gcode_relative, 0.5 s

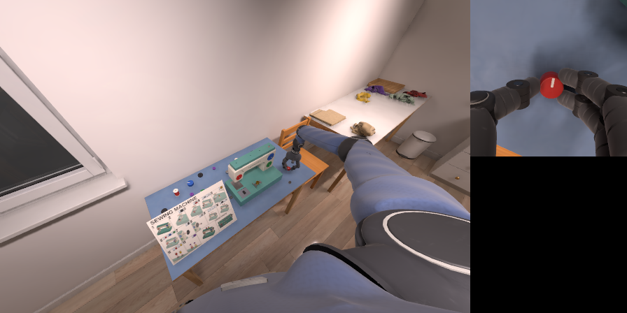R 770 -738 768, -1 0 -100, 70 72 0, 20, tips 0 -21 176, 15 21 178, -15 22 178. Base. Head -20 45. Camera 134 -38 1745, 66 -24 -71, -34 -94 0

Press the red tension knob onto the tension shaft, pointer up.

G91 G1 X-0.5 Y0.1 Z18.8 A0.0 B0.0 C0.0 S5.1
